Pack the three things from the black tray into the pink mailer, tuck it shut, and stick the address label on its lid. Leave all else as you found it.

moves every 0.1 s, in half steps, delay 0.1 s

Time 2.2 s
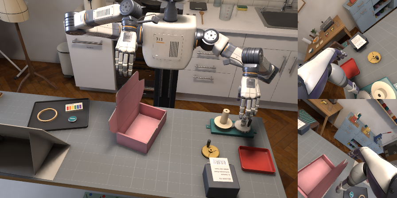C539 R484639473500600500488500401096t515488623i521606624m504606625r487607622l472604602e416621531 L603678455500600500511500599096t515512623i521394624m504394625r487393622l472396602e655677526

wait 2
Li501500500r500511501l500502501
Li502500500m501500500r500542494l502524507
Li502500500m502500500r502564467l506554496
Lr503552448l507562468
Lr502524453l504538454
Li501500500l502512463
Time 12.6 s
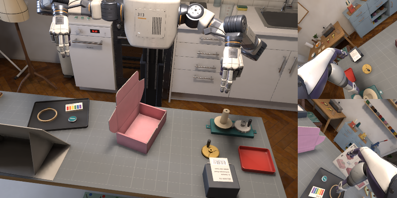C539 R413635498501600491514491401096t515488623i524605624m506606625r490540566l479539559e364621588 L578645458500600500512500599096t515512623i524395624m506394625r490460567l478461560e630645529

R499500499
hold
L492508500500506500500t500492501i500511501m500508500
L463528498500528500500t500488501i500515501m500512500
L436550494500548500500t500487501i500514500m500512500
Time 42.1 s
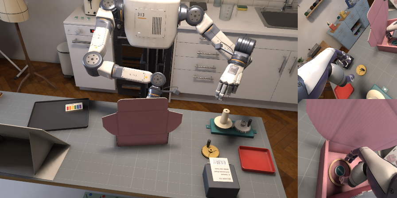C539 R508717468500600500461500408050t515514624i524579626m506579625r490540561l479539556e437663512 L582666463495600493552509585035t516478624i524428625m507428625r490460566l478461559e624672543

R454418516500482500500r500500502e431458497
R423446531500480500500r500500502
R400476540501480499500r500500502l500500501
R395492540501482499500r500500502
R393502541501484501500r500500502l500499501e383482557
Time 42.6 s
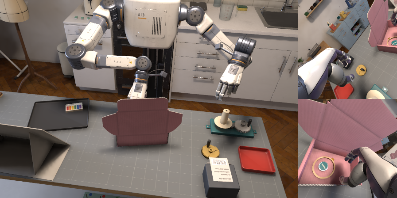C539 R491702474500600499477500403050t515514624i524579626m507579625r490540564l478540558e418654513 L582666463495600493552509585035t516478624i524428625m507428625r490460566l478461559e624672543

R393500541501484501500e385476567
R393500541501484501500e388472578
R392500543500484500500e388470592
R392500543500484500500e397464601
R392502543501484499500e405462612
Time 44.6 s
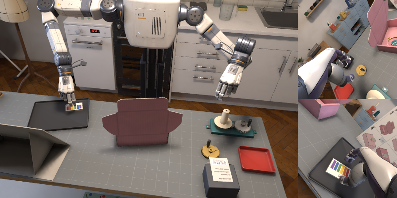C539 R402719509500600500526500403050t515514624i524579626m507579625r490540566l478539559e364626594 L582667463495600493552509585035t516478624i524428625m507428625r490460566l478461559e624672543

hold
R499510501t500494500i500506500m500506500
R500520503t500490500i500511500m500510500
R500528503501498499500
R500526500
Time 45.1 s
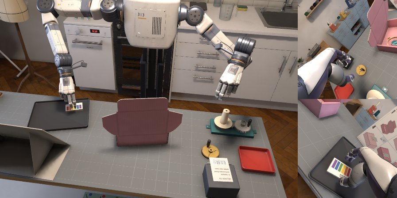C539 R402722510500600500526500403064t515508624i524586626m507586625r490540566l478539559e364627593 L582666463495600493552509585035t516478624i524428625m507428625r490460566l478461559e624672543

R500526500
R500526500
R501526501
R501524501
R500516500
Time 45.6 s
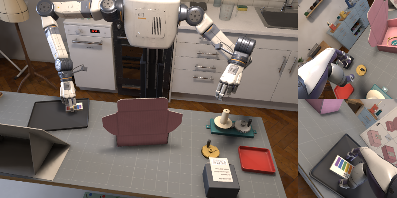C539 R402728510500600500527500404070t515504624i524590626m507589625r490540566l478539559e364629590 L582666463495600493552509585035t516478624i524428625m507428625r490460566l478461559e624672543

hold
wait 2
Rt500514500i500489500m500488500
hold
Rt500513500i500489500m500488500
Rt500499500i500501500m499500500
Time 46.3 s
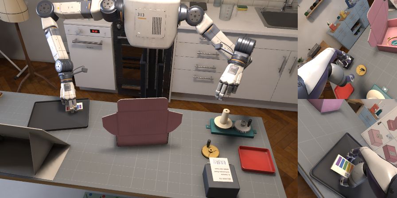C539 R402730509500600500527500404053t515513624i524581626m507581625r490540566l478539559e364630589 L582666463495600493552509585035t516478624i524428625m507428625r490460566l478461559e624672543

Rt500507499i499498499m500497499r500500499
Rt501517498i499494499m500493498r500500497l501500497
Rt501522497i499490499m500490498
Rr500500497
Rt501522496i499488499m499487498r500500497l501501498
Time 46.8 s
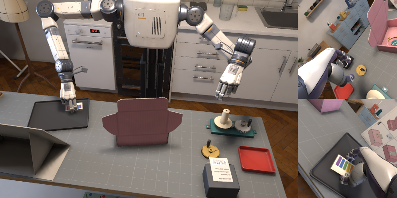C539 R402730510500600500527500404050t515515624i524580625m507580625r490540563l479539557e364630589 L582666463495600493552509585035t516478624i524428625m507428625r490460566l478461559e624672543

Rt501521496l501501498
Rm500487497r500500497l501501498
R500498500m500488497r500500497l500500498
R500484500
R506464497r500501497l500500498
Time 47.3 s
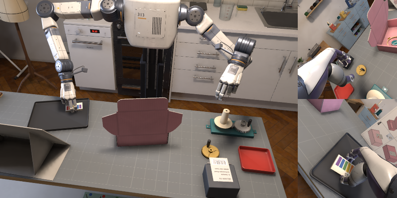C539 R402730510500600500527500404049t515515624i523580625m506579625r490540560l479540554e364630589 L582666463495600493552509585035t516478624i524428625m507428625r490460566l478461559e624672543

R527448487499492501500
R551442474500484500500
R570438462500476500500r499501499l500501499
R579438459500474500500
R580440458500472500500
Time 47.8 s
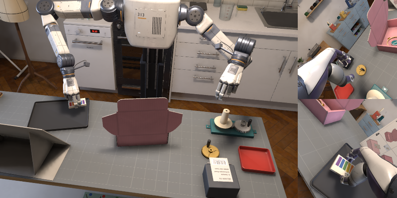C539 R411717505500600500535500406049t515515624i523580625m506579625r490541557l479540552e364629589 L582666463495600493552509585035t516478624i524428625m507428625r490460566l478461559e624672543

R581442456500472500500r500502499l500501499e503508436
R586450455500472500500
R590460453500472500500
R593476453501472499500
R595486450500472500500
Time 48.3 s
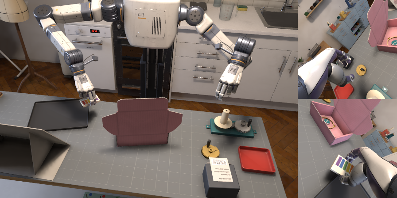C539 R432704494500600500557500418049t515515624i523580625m506579625r490543556l478542551e365632572 L582666463495600493552509585035t516478624i524428625m507428625r490460566l478461559e624672543

R597494449500474500500
R597500449499474499500
R595506450499474499500
R595510450500474500500e555512403
R595512450500474500500
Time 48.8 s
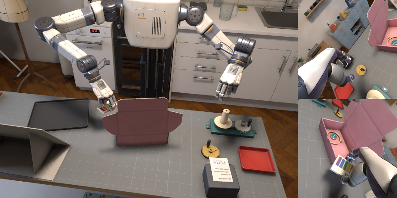C539 R456703481500600500575500434049t515515624i523580625m506579625r490543556l478542551e375638547 L582666463495600493552509585035t516478624i524428625m507428625r490460566l478461559e624672543

R595514448500474500500
R595516450499474499500
R590514453499474499500t500522496
R558508472499484499500
R522502488
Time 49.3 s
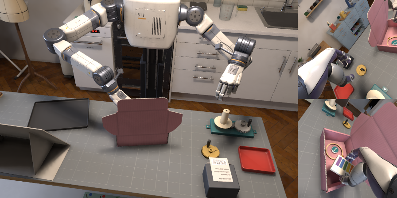C539 R480706469500600500588500453049t515515625i523579625m506579625r490543556l478542551e393642525 L582667462495600493552509585035t516478624i524428625m507428625r490460566l478461559e624672543

R500500500
hold
hold
hold
R499538499501498501500 L466530489504502496500t499496500i500504500m499504500
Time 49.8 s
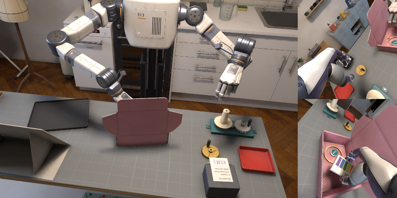C539 R483707467501600500589499455049t514515625i523579625m506579625r490543556l478542551e395643523 L582666463495600493552509585035t516478624i524428625m507428625r490460566l478461559e624672543

R499574499 L430560480511504491500
R497594500e517538500 L413580474515504490500i500504500m500504500
R497586497 L418584473515504490500t500497500i500504500m500504500
R499564499 L428592477514504491500i500504500m500504500
R501544501 L437596478514504491500t500497500i500504500m500504500
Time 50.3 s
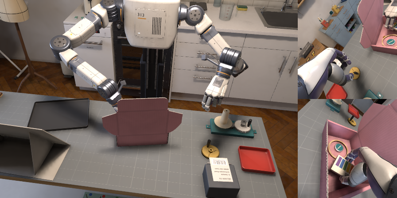C539 R482722467500600501590500456049t514515625i523579625m506579625r490543556l478542551e398650523 L568681458501600502555497584026t515474624i524433625m506433625r490460566l478461559e617676536

R500528500497500500500 L450586460517500488500t500497500i500504500m500504500
R500526500 L457570436518498487500t500497500i500504500m500504500
R499526499 L456542416518496487500t500497500i500504500m500504500
R499524499 L452518412515494490500t500497500i500504500m500504500
R499526501 L440502436508492491500t500497500i500504500m500504500
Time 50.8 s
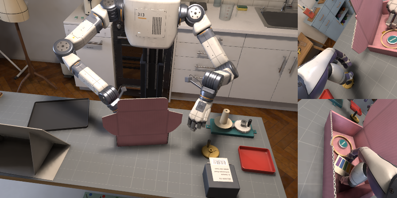C539 R483730467500600500590500456049t515515624i524579625m506579625r490543556l478542551e400654524 L555700447511598518554479582016t515470624i524439625m506439625r490460566l478461559e602678522

L432500464504492496500t500499500i500504500m500504500
R496526501 L452500487t500502500i500505500m500504500
L480500492i500505500m500504500
L499502496i500505500m500504500
Lm500504500
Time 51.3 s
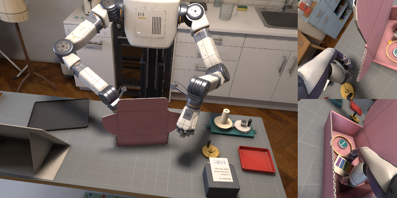C539 R483730467500600500590500456049t514514624i524578625m506578625r490543556l478542551e401654523 L543699439514596523549474583008t515469624i524446625m506445625r490460566l478461559e589675512

Lt500496499i499502499m500501499
Lt501486497i498505498m500504498r500499498l501500498
Lt500496500i500501500m500502500r500500501l501500500
L500504492t500499501m500501501r500500501
L500504492500500500500t500500502r500500501
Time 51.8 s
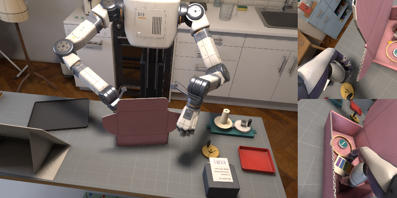C539 R483730467500600500590500456049t514514624i524578625m506578625r490543556l478542551e401654523 L543699439513597522549474583000t515462623i523451625m506450624r490460565l479461558e589675512

L500504492t500498501
Lt500496500
Lt500495500
Lt500495498i499502499m500502499
L496502501t501485494i498507497m499507496r500500498l500500498
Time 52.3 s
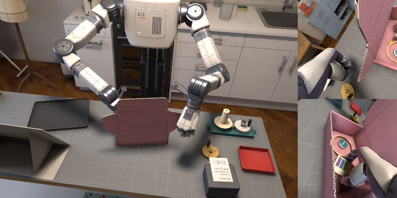C539 R483730467500600500590500456049t514514624i524578625m506578625r490543556l478542551e401654523 L543700438513597522549474583000t515461624i524450625m506449625r490460566l479461559e589675512

L488502521499496501500t503477490i497511495m499511494r500500497l500500497
L484502543497492503500t502487495i498506498m499506497r500500497l501500497
L488498555494486503500t500497500i499501500m500501500r500500497l501499497
L494496558490480504500t500500499i499500500m499500500r500500497
L488496555487474507500t500500499r500500497l500500498
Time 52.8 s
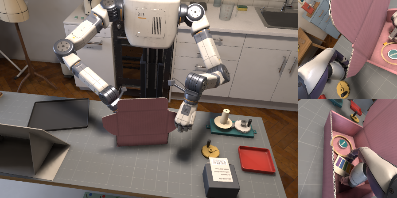C539 R483730467500600500590500456049t514514624i524578625m506578625r490543556l478542551e401654523 L541699446511597520545477586000t515457623i524450625m506451624r490460563l479461556e592679517

L484498551485472507500r500499498l500499499e506540551
L478498543480470506500
L476498536476468507500
L475498529472472506500t501498500l500500501
L473498524470476505500i499502500
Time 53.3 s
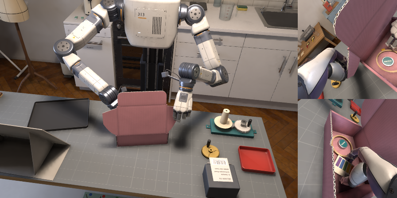C539 R483730467500600500590500456049t514514624i524578625m506578625r490543556l478542551e401654523 L537698458501600505522495597000t515459623i524450625m506451624r490459560l479459554e594688529

L471500522466480503500r500500501
L466502517463486503500i499502499
L459508513460490503500t500497500m500501500
L453514505459492502500t501491497i499505498m500504498
L445520497462494502500t502481492i498510496m499509495r500500499
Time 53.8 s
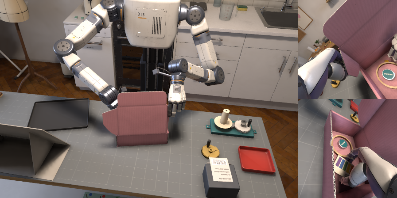C539 R483730467500600500590500456049t514514624i524578625m506578625r490543556l478542551e401654523 L530697463498597475506525597000t515459624i523450625m506450625r490459561l478459555e592696541

L438526484467496499500t503474487i496513494m499512493r500499498l500500498
L442528468473496496500r500500497
L453528460480496497500r500499497l500499498
L471522455484494499500t505477489m501510494l500499498e467504488
L484514454490492499500r499499498
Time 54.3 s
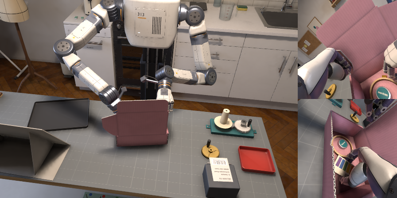C539 R483730467500600499590500456049t514514624i523578625m506578625r490543556l478542551e401654523 L517702459499587450501550587000t512456623i518449625m503453624r490459558l478459553e583702547

L494510458494494500500t505482491i503512495m501507496r499499498l500499498
L498506462499496501500t503490495i505507497m500503498r500499498l500499498
L501504465500496500500t501500499i505502500m500499501r500499498
L501504467499496499500t500503500i501500500m501497502r500499500l501500500
Lr500500502l501501502
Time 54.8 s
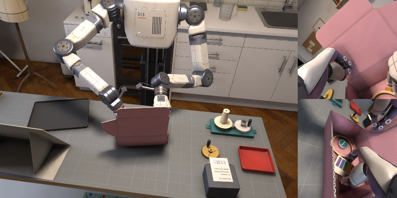C539 R483730467500600499590500456049t514514624i523578625m506578625r490543556l478542551e401654523 L515703450502584446497554584000t515457622i524450625m505453623r490457555l478457550e578701543

L500502489m500498501r500501504l501502503
Li501496501l501502503
Lr500501503
Lm500497501l500500502
Ll500500501
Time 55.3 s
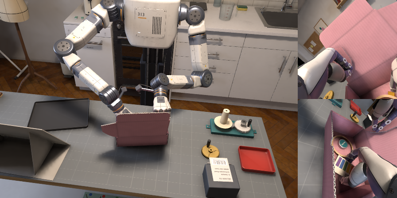C539 R483730467500600499590500456049t514514624i523578625m506578625r490543556l478542551e401654523 L515703448503584445496555584000t514461623i523453624m505453624r490458560l479460554e577701542

Li502496501
Lt500499499
Li502495501
L501504499503502500500
L505500518507510501500
L509498539510516501500
L512498551511520500500e554492516
L507498556513524498500e557488513
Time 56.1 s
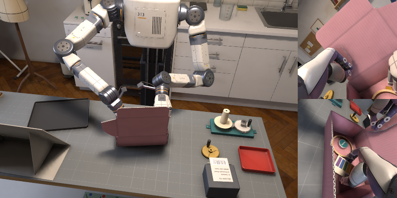C539 R483730467500600499590500456049t514514624i523578625m506578625r490543556l478542551e401654523 L516702452499585448501552585000t514461622i524452625m505452624r490458560l478460554e581701544

L492500562517532497500e554484508
L477504572521538495500i501497501e548482505
L467508577523542494500t500498500m500501500e541482498
L467508568521538495500e531484494
L478506540513524498500t501492498i499501499m500504498r500500501l501500501e518490493
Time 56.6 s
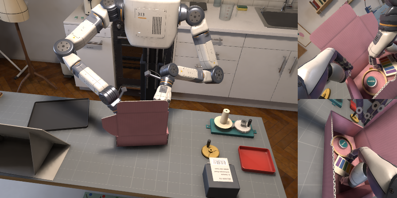C539 R483730467500600499590500456049t514514624i523578625m506578625r490543556l478542551e401654523 L513702470489592462526540588000t514460622i524451625m505450625r490458560l478460554e594697546

Lt501493498i499501499m500503498r500499498l500499498e507494496
Lt500499500i500498500m501501500
L500502494501500499500r500500499l500500499
hold
Lm500501499r500501501l501501501
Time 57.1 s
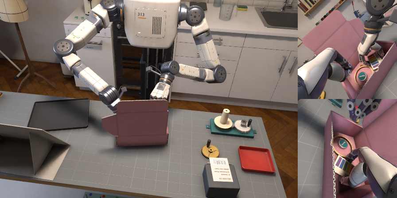C539 R483730467500600499590500456049t514514624i523578625m506578625r490543556l478542551e401654523 L510703475487594468536535587000t514460623i523452625m506451625r490458558l478459553e596696545

Rt502521497i500491499m500491498 Lr500501501l501500501
R496522504t501510499i500496500m500496499
R496516504t500499500i500501500m500501500 Ll500500501
R496510504t500497500i500503500m500503500
R497504503t500495500i500505500m500504500
R499490504500504497500i500505500m500504500
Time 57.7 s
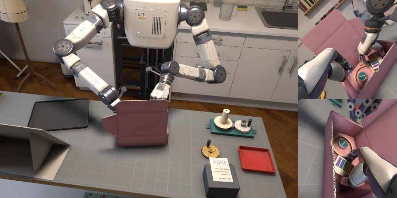C539 R483730467500600500590500456052t514512624i523579625m506579625r490543556l478542551e400654524 L510703475487594468536534587000t514460623i523452625m506451625r490459560l479460555e596696545

R503474508497508494500t500496500 L500500500
R503448514494508492500t500499500m500502500r500499502l500499501
R499426518494506489500r500497503l501498505e462468519
R497436514496504490500t500501500m500501500r500498506l500499504
R499466507r500499504l501498504 Lt501498499
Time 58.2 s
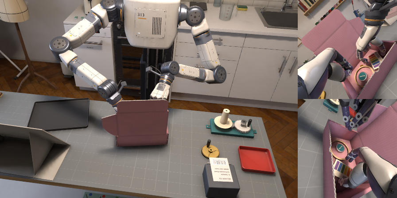C539 R483721469505600497587494451061t514508624i523584625m506583625r490542557l478541552e395651527 L510703475487594468536534587000t514460623i523452625m506451625r490459560l479460555e596696545

Rl500499504
Rr500500502l501499504
Rr500500502
R496490504t501506500i500495500m500495500r500500504l501500502 L497502497503506500500
R479454513497498494500 L493506490511522494500
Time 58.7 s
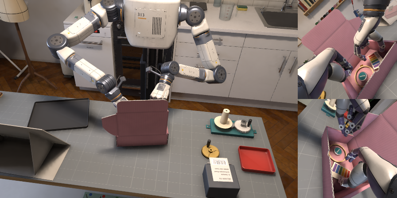C539 R483717470507600496587492451060t514509624i523584625m506584625r490541563l479539558e393649528 L510703475487594468536534587000t514460623i523452625m506451625r490459560l479460555e596696545

R456426516496498493500i500495500 L488510480522538488500
R425434508497504497500t500504500i500495500m500495500 L486510478527548484500
R402460494503508503500t500504500i500495500 L484518479524546484500t501498500
R391478475506512508500i500495500m500495500e464468537 L488536483518538487500
R399484455509514511500t500504500i500495500m500496500e482472516 L491556489513526490500
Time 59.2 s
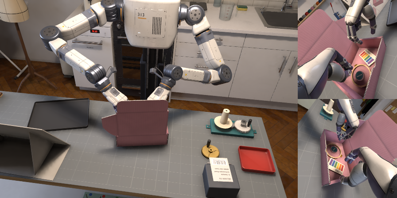C539 R470704472509599494585489449045t515516624i523576625m506576625r490541566l479539560e382642537 L507706472490599487563516576000t514460623i523452625m506451625r490459560l479460555e599687531

R411486431510518515500t500504500i500496500m500496500e504476487 L497574494i500498500
R425490413514520517500t500504500i500496500m500496500e522484466 L499580499501504499500
R432492403513520518500t500504500i500496500m500496500e536484449 L500570500
R439494402514520520500t500504500i501496500m500496500 L500552500i501498500
R456496393514518520500t500504500i501496500m500496500 L500536500
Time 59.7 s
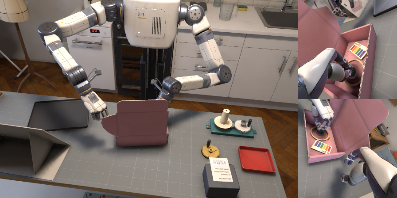C539 R447701455497600503577504437033t515522624i523570625m506570625r490541566l479539560e384637533 L506723470494600494572508569000t514460623i523452625m506451625r490459560l479460555e597688531

R484494390516514518500t499504500i500496500m500496500 L500528500
R523498399516510518500t499504500i500495500m500496500 L501524499
R554498419513510515500t500504500i500495500m500496500 L503526500t501492497i500501499m500504498r500500501
R574504455507508510500t500504500i500495500m500496500e590488445 Lt502482493i498506497m499509495r499500500
R570506485501506504500t500504500i500495500m500496500e545492477 Lt504475489i497510495m499512493r499499498l500499498
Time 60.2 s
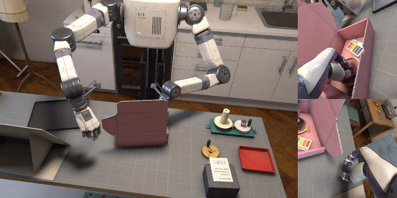C539 R446699431484597518567524430021t515527624i524563625m506564625r490541566l479539560e408635513 L506727470493600493572510569000t514459623i523452625m506451625r490459560l479460555e597689533

R542504497499504501500t500504500i500495500m500496500e515496493 Li497509495
Rt500504500i500495500m500496500e503502500 Li497509495r500499497
Rt500505500i500495500m500496500 Ll500499498
Rt500505500i500495500m500495500 Lr500499498
Rt500505500i500495500m500495500 Lt504478490
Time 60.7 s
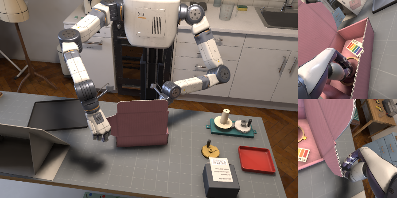C539 R455699430483597519564526428008t515533624i524555626m506558625r490541566l479539560e414634510 L506727470493600493572510569000t514455622i523454624m505452624r490458557l478459552e597689533

Rt500505500m500495500
R500504494t500505500m500496500
R500506492t500505500m500497500
Rt500503499i499498499
Rt501509497i498495498m500496498r500500499l500500499
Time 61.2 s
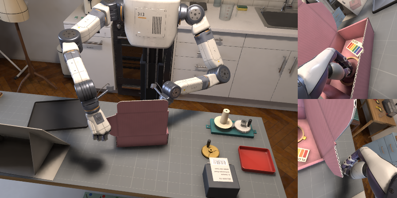C539 R455700430483597519564526428000t515540625i524551626m506551625r490541566l479539560e414634510 L506727470493599493572510569000t514454622i523453624m505452624r490457556l478458551e597689533

Rt501511496i498494498m500494497r500500497l500500497 L503524500
Rt500504499i500498499m500498499l501500497
Rr500500497
R500502506500502500500r500500497l500501498
R502502527499504499500r500501498
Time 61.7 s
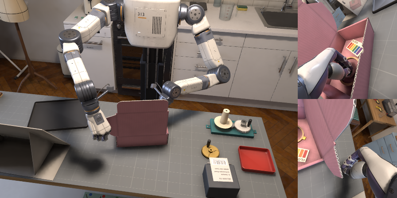C539 R455700430483597519564526428000t515541624i524550625m507550625r490540563l479539557e414634509 L506727470493599493572510569000t514454622i523453624m505452624r490457556l478458551e597689533

R501500545496510496500
R497498555494516494500l500500499e430484538
R495496557491522492500e428478542
R501496554486528489500e430486549
R506496548481530488500e439494549
